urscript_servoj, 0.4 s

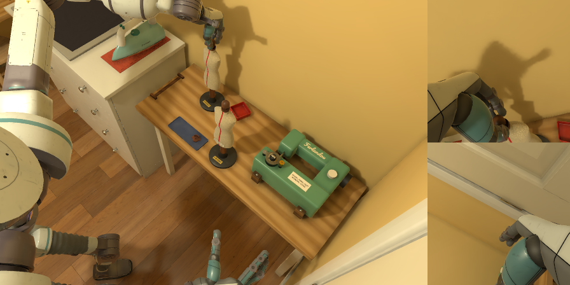R joints 27 17 -9 136 19 -31 95, 641 -82 1023, 50 86 12, 86 -50 1, 119, tips 21 -14 152, 30 130 154, 6 130 155. L joints 29 112 1 106 -105 74 -101, 638 652 1120, 0 0 -100, -56 -83 0, 18, tips 24 -38 153, 35 -76 154, 9 -79 154. Torso joints 394. Base. Camera 544 -291 1930, 6 52 -85, 99 -10 0
servoj([0.4640, 0.2996, -0.1599, 2.3680, 0.3271, -0.5463, 1.6630]) # right
rq_move(0) # right
set_thumb([0.021, -0.014, 0.152]) # right
set_index([0.030, 0.130, 0.154]) # right
set_middle([0.006, 0.130, 0.155]) # right
servoj([0.5035, 1.9612, 0.0249, 1.8513, -1.8320, 1.2847, -1.7695]) # left
rq_move(215) # left
set_thumb([0.024, -0.038, 0.153]) # left
set_index([0.035, -0.076, 0.154]) # left
set_middle([0.009, -0.079, 0.154]) # left
set_torso([0.394])
set_base([0.000, 0.000, 0.0000])

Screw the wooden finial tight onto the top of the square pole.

servoj([0.5031, 1.9605, 0.0234, 1.8505, -1.8320, 1.2853, -1.7669]) # left
rq_move(185) # left
set_thumb([0.023, -0.030, 0.153]) # left
set_index([0.035, -0.086, 0.154]) # left
set_middle([0.010, -0.087, 0.154]) # left
set_base([0.000, 0.000, 0.0001])
